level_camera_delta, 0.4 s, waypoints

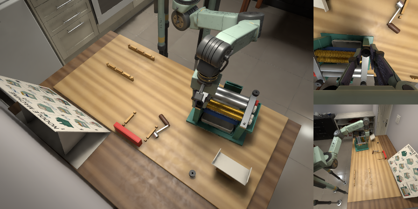R 140 637 429, 0 100 0, -90 0 43, 23. Base. Camera 795, -3 83 55, 100 3 0

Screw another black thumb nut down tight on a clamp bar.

R499500500500611500477 B500500500
